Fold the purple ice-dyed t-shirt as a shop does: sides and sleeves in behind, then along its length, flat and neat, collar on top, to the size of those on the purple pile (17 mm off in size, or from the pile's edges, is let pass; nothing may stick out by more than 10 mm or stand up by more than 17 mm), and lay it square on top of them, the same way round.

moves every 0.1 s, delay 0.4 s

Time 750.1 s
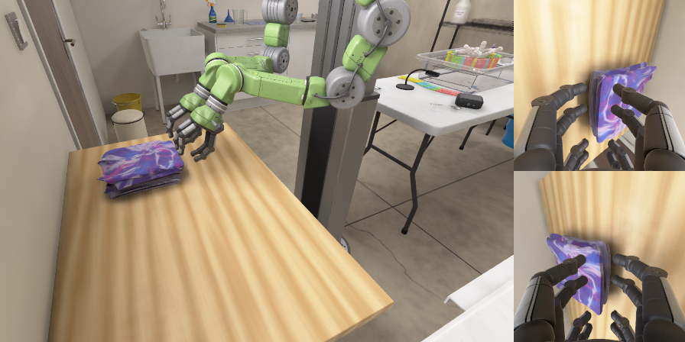C534 R439608460447580473571560537038t518473647i518527647m482527647r482473646e520565539 L453608433447580473429441463038t519527646i518473647m482473647r482527646e564561441

R497492498503500494500e487501486 L497493499503500494500
Re494500494
hold
L502499501
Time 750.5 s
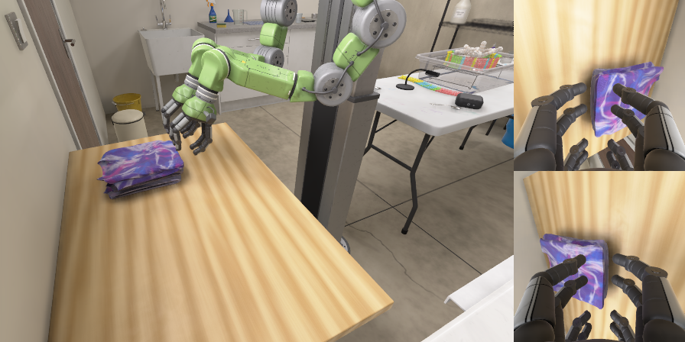C534 R439603460459589479579546541038t518473647i518527647m482527647r482473646e514564531 L452603433460589479421454459038t519527646i518473647m482473647r482527646e555559442

hold
hold
B504501500
B515501500
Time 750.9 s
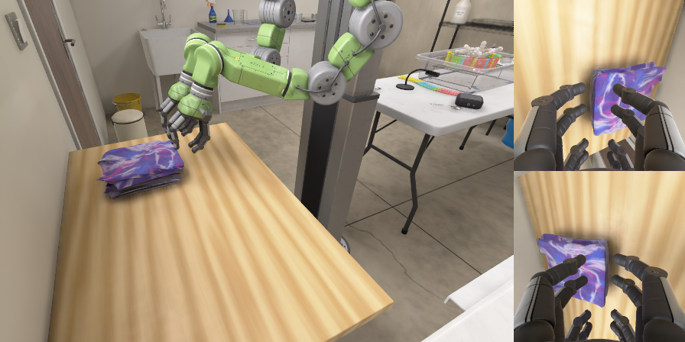C534 R438602459463591480581542542038t518473647i518527647m482527647r482473646e511564527 L452602433463591481419458458038t519527646i518473647m482473647r482527646e551558442

B528500500
B537499500
B538500500
B531500500
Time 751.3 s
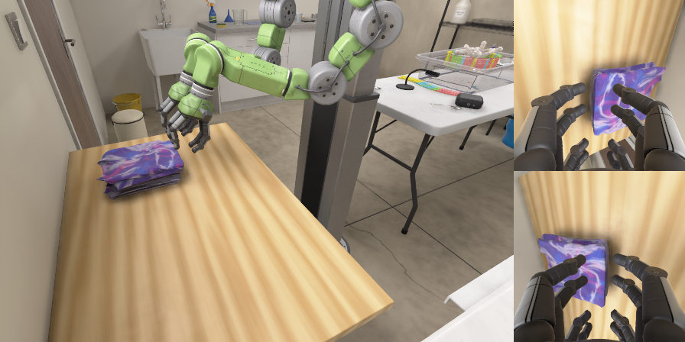C534 R438602459463591480581542542038t518473647i518527647m482527647r482473646e511564527 L452602432463591481419458458038t519527646i518473647m482473647r482527646e551558442

B516500500
hold
hold
hold
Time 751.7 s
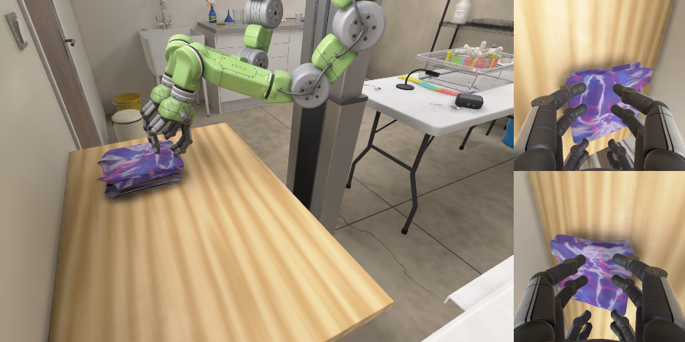C534 R424602452463591481581542542038t518473647i518527647m482527647r482473646e499564521 L438602426463591481419458458038t519527646i518473647m482473647r482527646e539558436

hold
hold
hold
hold
